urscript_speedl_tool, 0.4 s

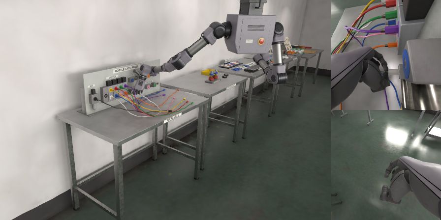R 915 547 2319, -3 85 53, 81 33 -48, 12, tips 15 28 108, 23 65 109, 5 43 74, -11 40 66, -27 38 60. L -228 682 2138, -20 88 43, 24 -38 89, 0, tips 15 -37 108, 21 -53 110, 5 -45 63, -12 -43 56, -28 -40 51. Base. Camera 764, 1 36 93, 100 -2 0

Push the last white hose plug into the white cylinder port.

speedl(in_tool([0.000, 0.000, 0.000, 0.00, 0.00, 0.00]), a=5) # right
rq_move(225) # right
set_thumb([0.000, 0.000, 0.000]) # right
set_index([0.000, 0.000, 0.000]) # right
set_middle([0.000, 0.000, 0.000]) # right
set_ring([0.000, 0.000, 0.000]) # right
set_little([0.000, 0.000, 0.000]) # right
speedl(in_tool([-0.007, -0.009, 0.001, 0.00, 0.00, 0.00]), a=5) # left
rq_move(254) # left
set_thumb([-0.001, -0.003, 0.000]) # left
set_index([0.000, 0.000, 0.000]) # left
set_middle([0.000, 0.000, 0.000]) # left
set_ring([0.000, 0.000, -0.002]) # left
set_little([0.000, 0.000, 0.000]) # left
set_base([0.000, 0.000, 0.000])
